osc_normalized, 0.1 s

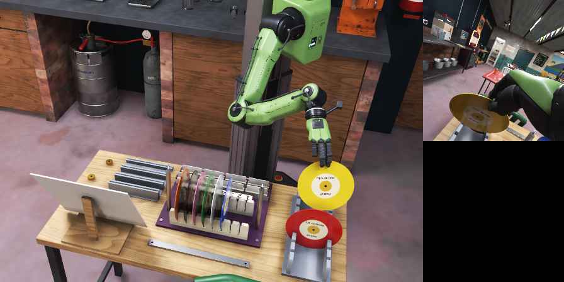R 527 -393 1063, 40 -15 -90, 60 -70 38, 0, tips 15 42 124, 24 54 125, 6 54 125, -10 40 60. Base. Camera 1116 -1383 1956, -60 53 -60, 64 77 4

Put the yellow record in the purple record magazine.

[0.022, 0.000, 0.046, -0.027, -0.103, 0.082, 1.00, 0.000, 0.000, 0.000, 0.000, 0.000, 0.000, 0.000, 0.000, 0.000, 0.000, 0.004, -0.010, 0.000, 0.000, 0.000]
